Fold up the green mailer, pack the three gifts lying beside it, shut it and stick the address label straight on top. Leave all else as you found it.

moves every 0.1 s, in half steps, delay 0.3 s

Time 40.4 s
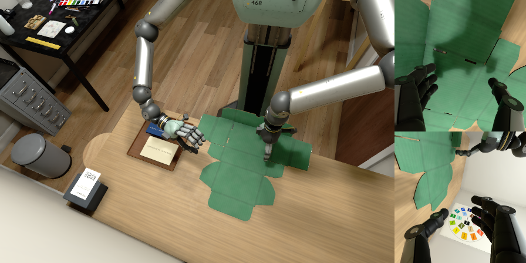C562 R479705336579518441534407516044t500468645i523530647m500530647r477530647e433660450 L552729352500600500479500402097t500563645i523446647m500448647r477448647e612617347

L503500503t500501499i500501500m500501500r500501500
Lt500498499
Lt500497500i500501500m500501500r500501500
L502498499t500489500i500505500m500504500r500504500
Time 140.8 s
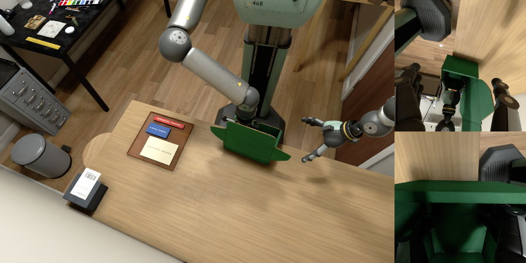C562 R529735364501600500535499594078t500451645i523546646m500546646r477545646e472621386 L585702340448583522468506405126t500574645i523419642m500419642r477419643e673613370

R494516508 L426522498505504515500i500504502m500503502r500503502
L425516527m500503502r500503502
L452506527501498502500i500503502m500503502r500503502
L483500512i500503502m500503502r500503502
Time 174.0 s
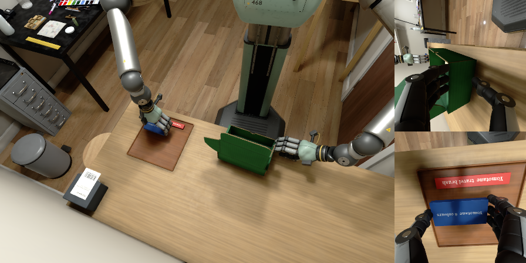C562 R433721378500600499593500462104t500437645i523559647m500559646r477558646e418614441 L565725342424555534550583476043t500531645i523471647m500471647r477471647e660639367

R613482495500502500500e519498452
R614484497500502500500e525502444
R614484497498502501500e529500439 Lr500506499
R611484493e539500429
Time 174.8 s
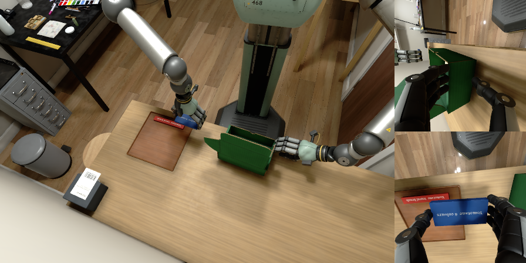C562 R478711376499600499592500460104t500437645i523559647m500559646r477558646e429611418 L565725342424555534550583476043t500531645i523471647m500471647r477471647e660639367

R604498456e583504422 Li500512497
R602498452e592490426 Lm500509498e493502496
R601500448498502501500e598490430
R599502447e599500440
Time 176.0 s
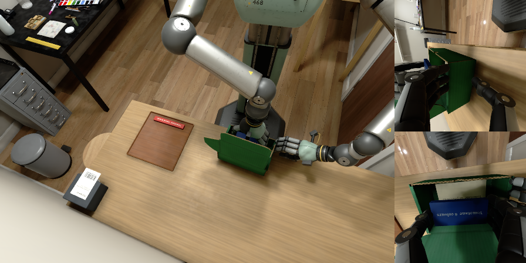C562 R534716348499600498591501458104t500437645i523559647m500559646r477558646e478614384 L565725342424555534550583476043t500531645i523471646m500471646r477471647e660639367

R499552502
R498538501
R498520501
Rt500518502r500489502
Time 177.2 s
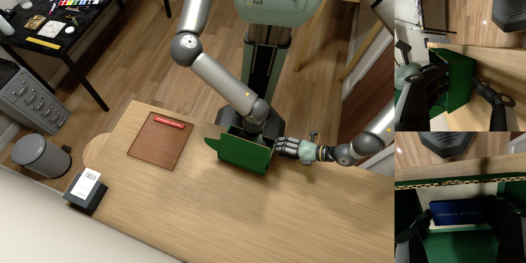C562 R533733347501600498591498458104t500437645i523559647m500558646r477558647e480625385 L565725342424555534550583476043t500531645i523471646m500471646r477471646e660639367

hold
hold
Rt500517501m500491501r500490500
R499500502t500508502i500497501m500496501r500495501
R497502505499500502500t500499500i500501500m500500501r500500501
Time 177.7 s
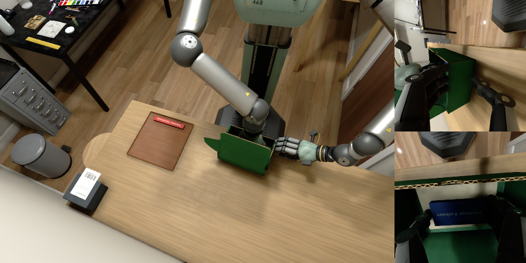C562 R533733347501600498591498458104t500437645i523559647m500558646r477558647e480625385 L565725342424555534550583476043t500531645i523471647m500470647r477470646e660639367

R497502505499500504500m500501500r500501500
Lm500510498r500507499
Rt500499500i500501500m500501500r500501500
R499504502m500501500r500501500
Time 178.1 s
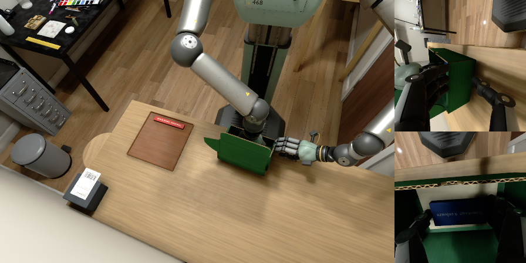C562 R533733347500600497591499458107t500435645i523560647m500560647r477560647e480625384 L565725342424555534550583476043t500531645i523471647m500471647r477471646e660639367

Rt500498500i500502500m500502500r500502500
Ri500503501
hold
R501502502t500501500
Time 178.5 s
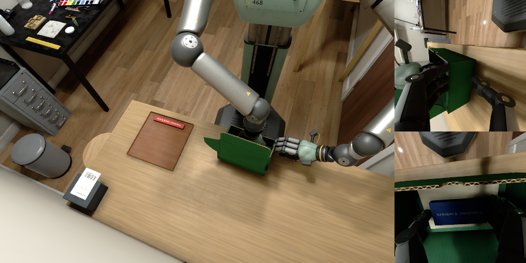C562 R533733347499600497591499458109t500434645i523561646m500561646r477561647e480625384 L565725342424555534550583476043t500531645i523471647m500471647r477471646e660639367

Rt500501500i500502500
R500500500
R498484501
R498458501
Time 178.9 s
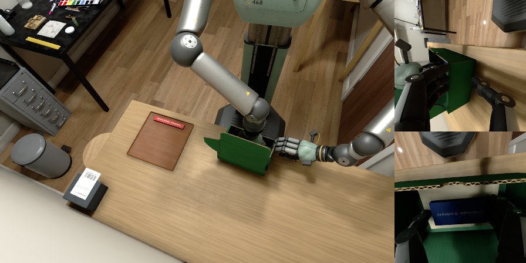C562 R533732347500600497591499458111t500434645i523563647m500562646r477562647e480625385 L565725342424555534550583476043t500531645i523471647m500471647r477471646e660639367

R498436501i500499500m500501500r500501500 Li500513497
R501428502t500501500
R500428513
R499430530t500501500e480452502 Lr500507500
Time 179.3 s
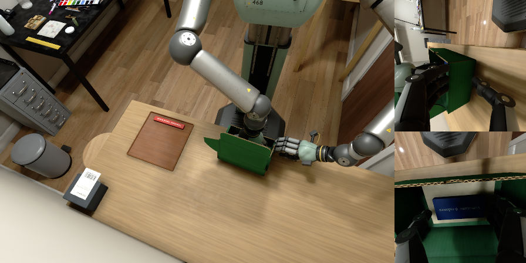C562 R533725347499600497591500458111t500434645i523564647m500562646r477562647e479620384 L565725341424555534550583476043t500531645i523471647m500471647r477471646e660639367

R499448530t500501500e486454502
R499476517
Lr500507499
hold
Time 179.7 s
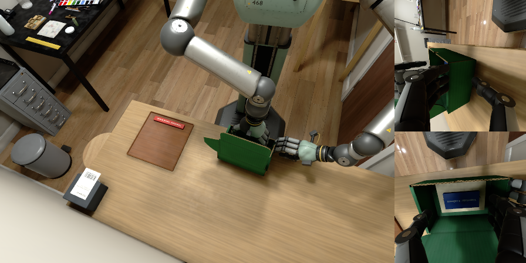C562 R533711352499600497591500458111t500435645i523563647m500563646r477563647e475611385 L565725342424555534550583476043t500531645i523471646m500471646r477471647e660639367

Ri500501499m500499500r500499500 Lm500510499
R472500513502486499500t500504500i500498499m500495500r500496500
R431502527502464499500t500507500i500494500m500492500r500493500
R401502539502450499500t500510500i500491500m500490500r500490500
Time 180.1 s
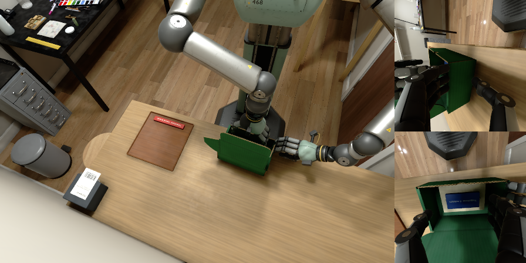C562 R533710352499600497591500458110t500435645i523563647m500563646r477563647e475610385 L565725342424555534550583476043t500531645i523471646m500471646r477471647e660639367

R392502544502446499500t500510500i500489500m500489500r500489500e409478545
R394502543502446499500t500508500i500489500m500489500r500488500e413474550
R398502542502446499500t500506500i500489500m500488500r500488500e420478554
R398502542502446499500t500506500i500488500m500488500r500488500e424480559
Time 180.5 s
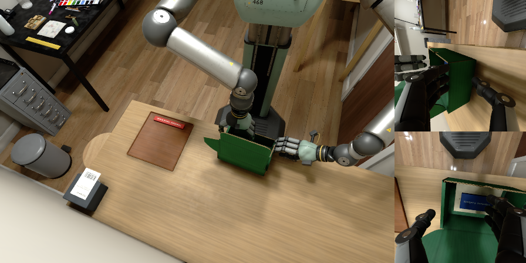C562 R515711359499600498599501489091t500444645i523554647m500553646r477553646e458607392 L565725342424555534550583476043t500531645i523471647m500471647r477471647e660639367

R398502542502448499500t500507500i500488500m500488500r500489500
R398502542502446499500t500508500i500488500m500488500r500489500
R396504542502446499500t500509500i500488500m500488500r500488500 Lm500509498
R398502542502446499500t500510500i500488500m500488500r500488500e440498577
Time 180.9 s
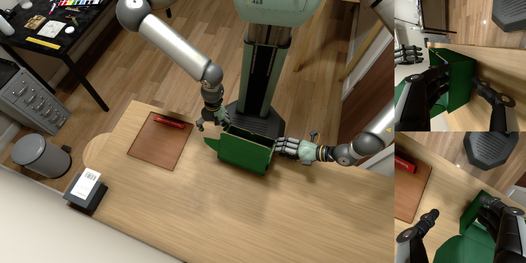C562 R493711368500600498596500529070t500450645i523541646m500539646r477539646e441602405 L565725342424555534550583476042t500531645i523471647m500471647r477471647e660639367

R398502542502446501500t500510500i500489500m500495500r500495500e442510583
R398502544502444501500t500511500i500495500m500495500r500495500e444524590
R398502544502446499500t500511500i500496500r500497500
R398502544502446499500t500512500
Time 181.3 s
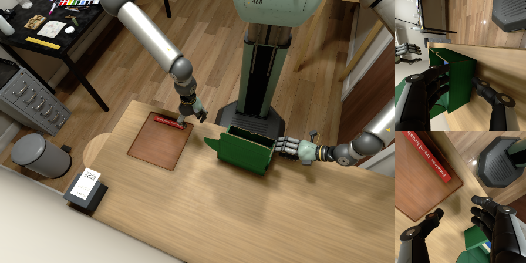C562 R471712377501600499577500564048t500460645i523527647m500526646r477526647e427602422 L564725342424555534550583476042t500531645i523471646m500471647r477471647e660639367

R400502541502444499500t500503499i500497500m500498500r500498500e470512580 Lr500506498
R428502530500458500500t500505498i500496499m500496499r500496499e481516560 Li500512498
R469500514t500503500i500501500m500500501r500499500 Lr500506499
R494498502501496502500t500502500i500499500m500500501
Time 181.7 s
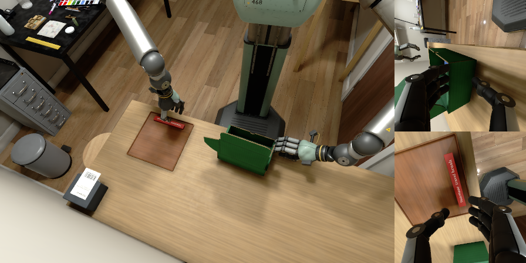C562 R449712386501600500545500589034t500471645i523523647m500523646r477524646e418605442 L564725342424555534550583476042t500531645i523471646m500471646r477471647e660639367

Rt500505500i500498500m500499500r500498500
Rt500501500i500501500m500501499r500501500
Rt500501500m500501499 Lr500506499
Rm500502500
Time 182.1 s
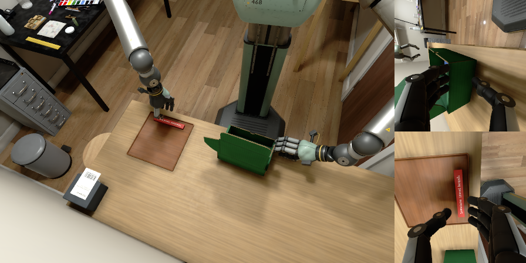C562 R444712388500600500537500593030t500474644i523521646m500522647r477522646e417606446 L564725342424555534550583476042t500531645i523471646m500471646r477471646e660639367

R502500501
hold
Lm500508498
R502498499 Li500511498m500508498
Lm500508499r500505500
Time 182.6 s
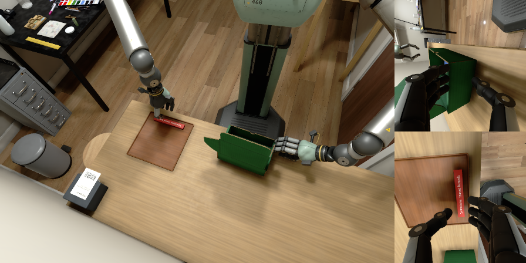C562 R444713388500600500537500593030t500475644i523523646m500523646r477523646e417606446 L564725342424555534550583476042t500531645i523471646m500471646r477471646e660639367

R502508499
R499544498
R498574499
R498578499500502500500
R498564499e506540486 Lr500506499
R500548500e505536490
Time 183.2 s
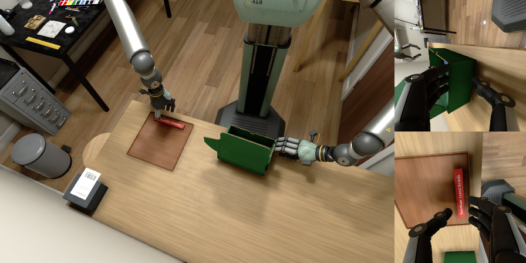C562 R444719387500600500537500593030t500475644i523523646m500523646r477523646e418609442 L565725342424555534550583476043t500531645i523471647m500471647r477471647e660639367

R501536502
R499520496
R498512494
R498508494 Lm500509499
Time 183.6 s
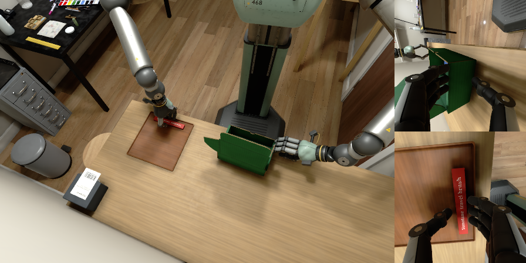C562 R444731387500600501538499592030t500475644i523523646m500523646r477523646e419615440 L565725342424555534550583476043t500531645i523471647m500471647r477471647e660639367

R499506496
R499504498
Rt500499501
Li500512498
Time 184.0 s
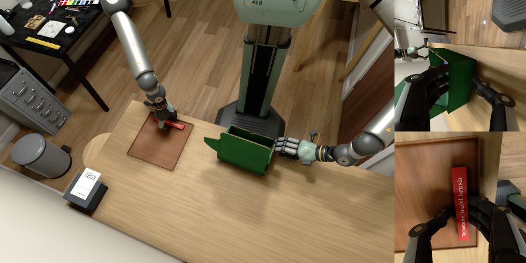C562 R444735386500600500538500592030t500476644i523523646m500523646r477523646e419617439 L565725342424555534550583476043t500531645i523471647m500471647r477471647e660639367

Rt500498501
Rt500500501i500499500m500499500r500499500
R501502502t500503501i500496500m500496500r500496500
R501500502
Rt500504500i500496500m500496500r500496500 Lr500507499
Rt500505500i500496500m500496500r500496500
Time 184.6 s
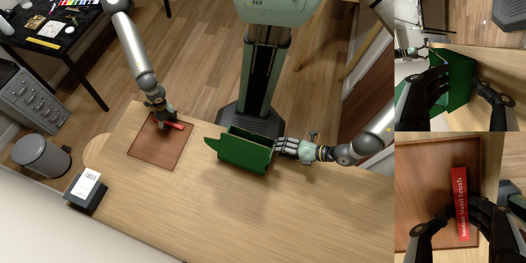C562 R443735385500600500538500592028t500477644i523523646m500523646r477523646e419617439 L565725342424555534550583476043t500531645i523471647m500471647r477471647e660640367

Rt500505500i500496500m500496500r500496500
Rt500501500i500501500m500501500r500501500
Rt500504498i500499499m500499499r500499499
R501500502t500509497i500497499m500497499r500497499
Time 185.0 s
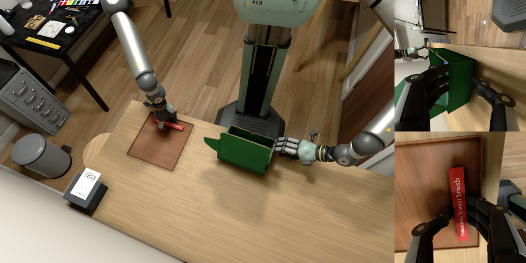C562 R443734385500600500538500592021t500479645i523518647m500518647r477519647e419617439 L565725342424555534550583476043t500531645i523471647m500471647r477471647e660639367

R501496502t500511495i500494498m500494498r500495498 Lm500509498
R501488502t500510497r500495499
R502476501r500494499
R502454499t500509497
R506434498
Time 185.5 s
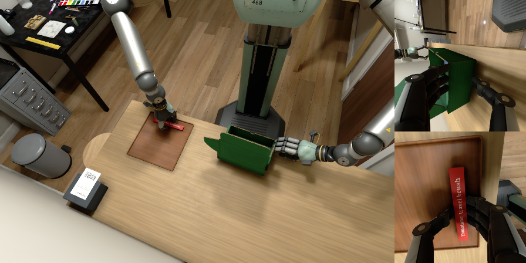C562 R443734385500600500538500592020t500482644i523519646m500519646r477519646e419617439 L565725342424555534550583476043t500531645i523471647m500471647r477471647e660639367

R521424494
R545430488
R576452481500502500500e514480456
R599472476e524488434
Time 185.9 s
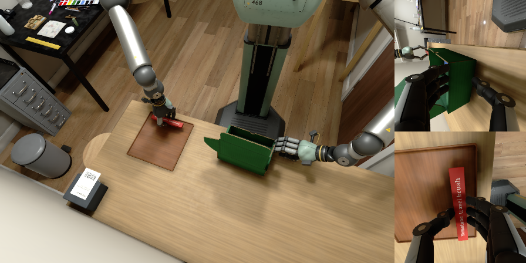C562 R444723385500600500538500592020t500481644i523518646m500519646r477519647e418612442 L565725342424555534550583476043t500531645i523471647m500471646r477471647e660639367

R609480473501502502500e534494419 Lm500509499
R609482475e540500419
R611482472500502500500e545498415
R606486472e554498417
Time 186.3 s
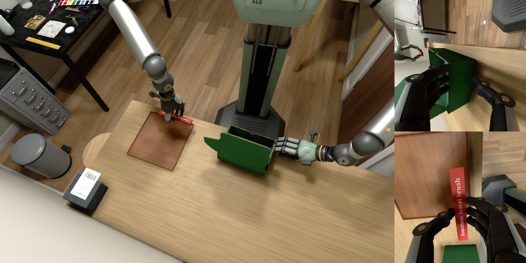C562 R461714381500600500539500592020t500481644i523518646m500519646r477519647e422609430 L564725342424555534550583476043t500531645i523471647m500471646r477471646e660639367

R606490463499502498500
R607498459499504498500
R604500458
R604500456
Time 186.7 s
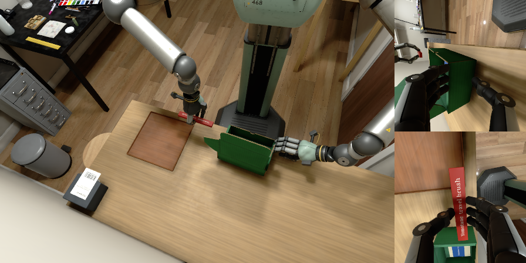C562 R485710375500600500540500592020t500481644i523518646m500519646r477519647e434609412 L565725342424555534550583476043t500531645i523471647m500471647r477471647e660639367

R601500453e589500429
R600500451e598482430
R599500447e601484440
R594502446
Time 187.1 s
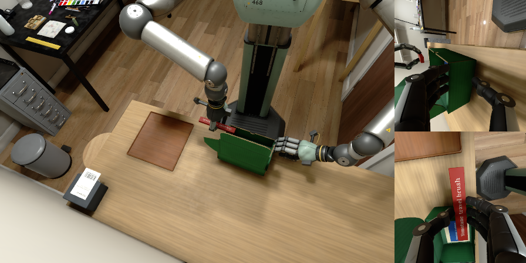C562 R507710366500600500542500591019t500481644i523518646m500519646r477519647e451610396 L565725342424555534550583476043t500531645i523471647m500471647r477471647e660639367

R577510451 Li500512497
R556520458
R526538469 Lm500510498
R500554481
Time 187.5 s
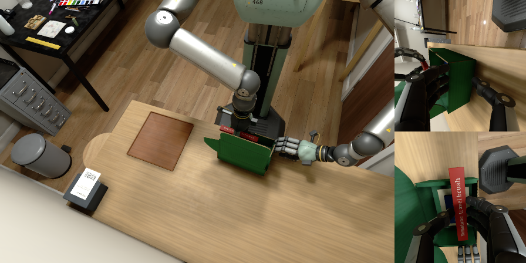C562 R528711354500600501542499591019t500481644i523518646m500519646r477519647e472610385 L565725341424555534550583476043t500531645i523471647m500471647r477471647e660639367

R493562492
R496562499
R499550502
R499534502
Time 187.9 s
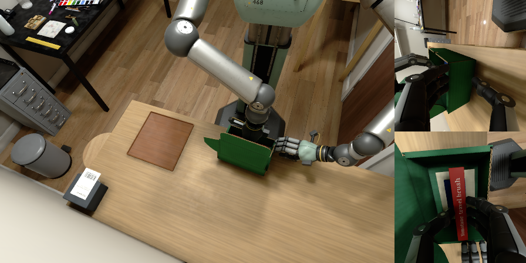C562 R534719348500600501542499591019t500481644i523518646m500519646r477519647e478615384 L565725342424555534550583476043t500531645i523471646m500471647r477471647e660639367

R499518502
Lm500509498
hold
hold
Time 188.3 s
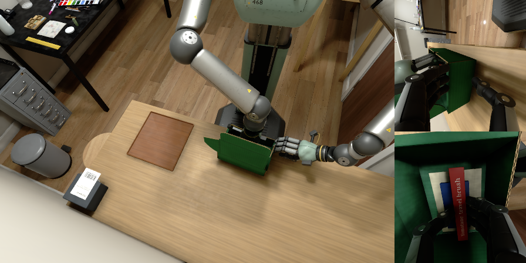C562 R533730348500600501542499591019t500481644i523518646m500518646r477518646e480622384 L565725342424555534550583476042t500531645i523471646m500471647r477471647e660639367

R498504501t500506498i500496499m500496499r500496498
R498502501t500502500i500499500m500499500r500499500
R499500502t500499500i500501500m500501500r500501500 Li500511498
hold
R498500501t500499500i500501500m500501500r500501500
R498492501t500499500i500501500m500501500r500501500
R499462502t500496500i500503500m500503500r500503500 Lm500509499
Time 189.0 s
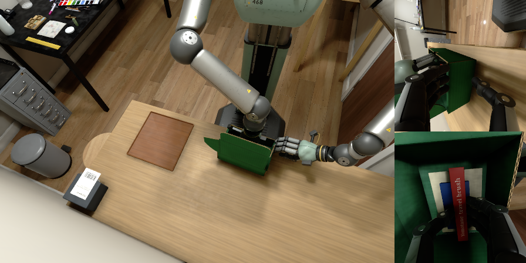C562 R533730348501600500542500591022t500480645i523520646m500520646r477520646e480622384 L565725342424555534550583476043t500531645i523471646m500471646r477471646e660639367

R499428504
R497412518t500497500
R499414530t500498500e478434503
R497446524e489450499
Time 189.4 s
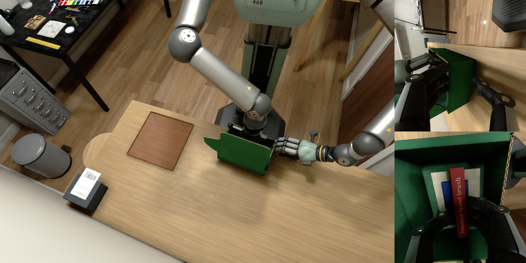C562 R533722348500600500542500591027t500478645i523522646m500522646r477522647e478617384 L565725342424555534550583476043t500531645i523471646m500471647r477471647e660639367

Rt500499500
hold
hold
hold
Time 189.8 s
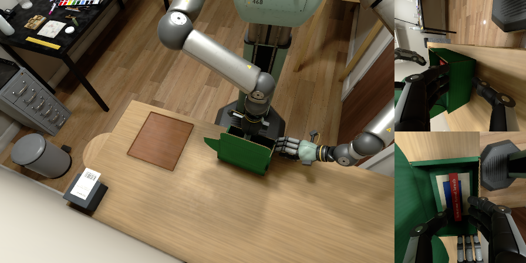C562 R533710353500600500542500591029t500476645i523523646m500523646r477523647e475607384 L565725342424555534550583476043t500531645i523471646m500471647r477471647e659639367

hold
hold
R496500501
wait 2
R499498502
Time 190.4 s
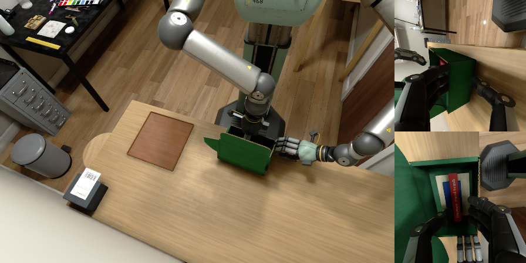C562 R533710352500600500542499591030t500476645i523523646m500523646r477523647e475608384 L565725342424555534550583476043t500531645i523471646m500471647r477471647e659639367

hold
R484492509499514496500t500496500i500504500m500504500r500504500
R458484521500534487500 Li500512498
R438476531500548481500r500503500 Lm500509498
R431472536500554481500
R435472534502552480500
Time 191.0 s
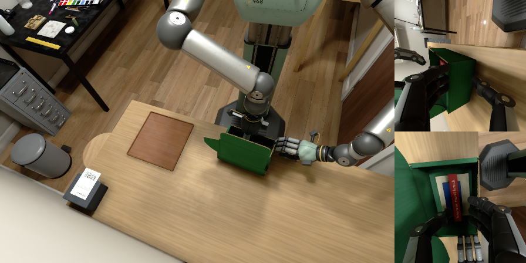C562 R531709354502600500548499588033t500474645i523524646m500525646r477524647e467608387 L565725341424555534550584476043t500531645i523471647m500471647r477471647e659639367

R437474534502552479500
R437474534502554479500
R437474534502554480500e415504591
R438472531504554478500e422500595
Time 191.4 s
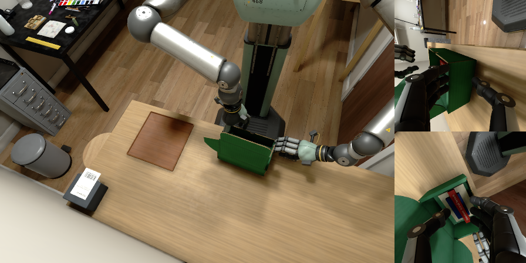C562 R517703361517598497577489563037t500472645i523527646m500527646r477526647e443610402 L565725342424555534550583476043t500531645i523471647m500471647r477471647e659639367

R441470526507552475500
R447470518510548472500
R456470505510544472500
R461474502514542471500
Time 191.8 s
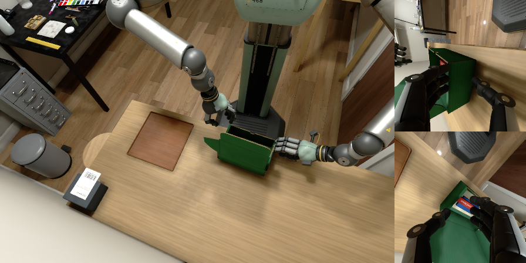C562 R504697367530595489593473527037t500472645i523527646m500527646r477526647e426611423 L564725342424555534550583476043t500531645i523471647m500471646r477471647e660639367

R464472498515540468500
R466470498515540466500
R464470498514542464500e481504562
R466472498517542466500e487502559
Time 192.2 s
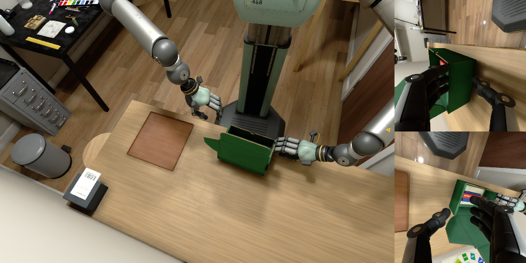C562 R495691369546587485588452493037t500472645i523527646m500527646r477526647e418612440 L564725342424555534550583476043t500531645i523471647m500471646r477471647e660639367

R465474496517542466500e490504555
R474476491519540465500e492508542
R479476486522538464500
R490482482526534463500 Li500511498
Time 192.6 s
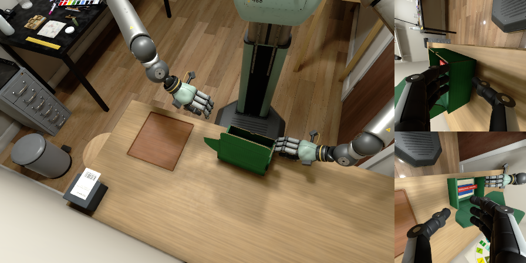C562 R487684368562575478566435462037t500472645i523527646m500527646r477526647e415613454 L564725342424555534550583476043t500531645i523471647m500471646r477471646e659639367

R497486478527532465500 Lm500509499
R505492475529526466500
R510492472533524463500
R515494468533524463500
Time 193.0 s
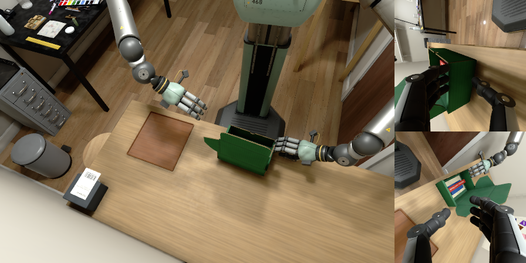C562 R483679364574561472533431436037t500472645i523527646m500527646r477526647e415615458 L564725342424555534550583476043t500531645i523471647m500471646r477471646e660639367

R517496468534524462500
R517496468534524462500
R517496468534524462500
R518498469534524462500 Lr500506499
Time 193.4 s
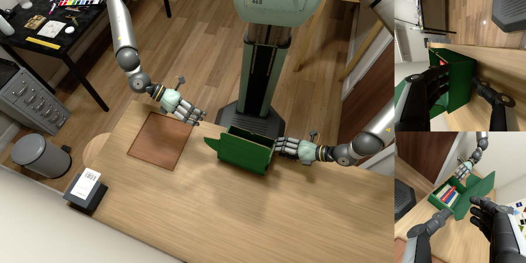C562 R486677358583547471502444417037t500472645i523527646m500527646r477526647e416620453 L564725342424555534550583476043t500531645i523471647m500471647r477471647e660639367

R520498469534522462500
R519496467534522462500e513534488
R519496467535524464500
R514498477527520471500
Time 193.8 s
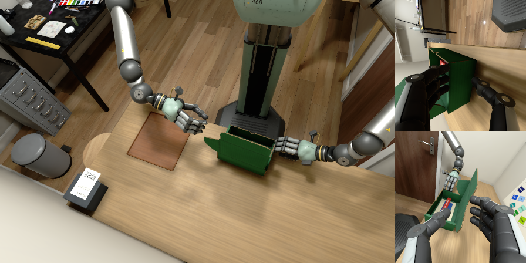C562 R489676351589530466475472408037t500472645i523527646m500527646r477526647e418628450 L564725342424555534550583476043t500531645i523471647m500471647r477471646e660639367

R507500489514510485500
R501498498 Li500511498
hold
hold
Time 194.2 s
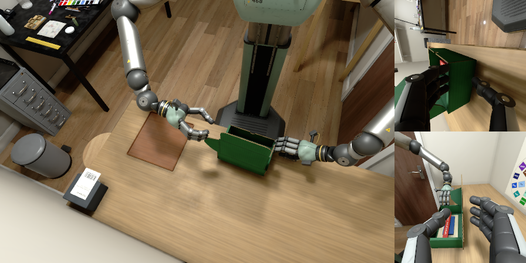C562 R493675345590517459458500409037t500472645i523527646m500527646r477526647e420633450 L564725342424555534550583476043t500531645i523471647m500471647r477471647e659639367

hold
hold
R504500499
Li500510498
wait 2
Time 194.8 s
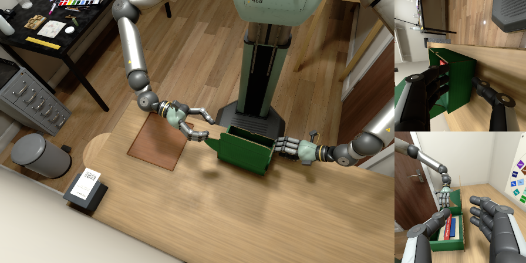C562 R493675344589518459458501409037t500472645i523527646m500527646r477526647e420633450 L564725342424555534550583476043t500531645i523471647m500471647r477471647e659639366

R528504489
R556508477
R567510471
R560510471
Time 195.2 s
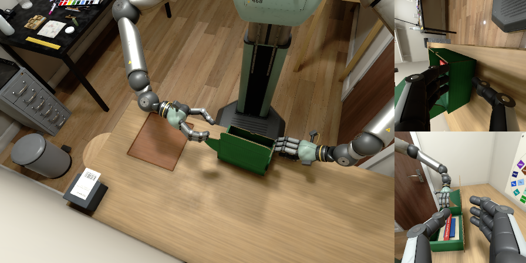C562 R493675344589518459458501409037t500472645i523527646m500527646r477526647e420633450 L564725342424555534550583476043t500531645i523471647m500471647r477471647e659639366

R539506484
R513502496500500500500 Lm500509498
hold
hold
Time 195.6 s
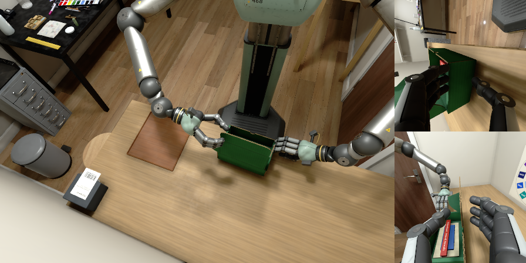C562 R507678338590517459458501409037t500472645i523527646m500527646r477526647e424639441 L565725342424555534550583476043t500531645i523471647m500471647r477471647e659639367

Li500511498
hold
Rt500503500i500497500m500497500r500497500
Rt500505500i500495500m500495500r500495500
Rr500495500 Lr500507500
Rt500505500i500495500m500495500r500495500
